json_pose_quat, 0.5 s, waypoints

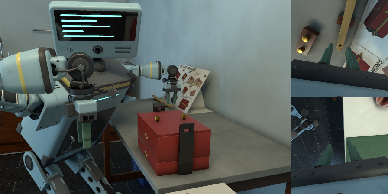R 411 -337 191, 1 0 -100, 88 -48 1, 41. L 109 710 50, 0 -1 -100, 60 80 -1, 34. Base. Camera 955 -837 479, -55 81 -22, 83 56 1
{"right": {"position": [0.411, -0.337, 0.191], "rotation": [0.003, 0.860, 0.510, 0.005], "gripper": 0.041}, "left": {"position": [0.109, 0.710, 0.050], "rotation": [0.000, 0.315, 0.949, -0.004], "gripper": 0.034}, "base": [0.000, 0.000, 0.000]}

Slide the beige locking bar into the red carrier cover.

{"left": {"position": [0.110, 0.710, 0.025], "rotation": [0.000, 0.316, 0.949, -0.004]}}
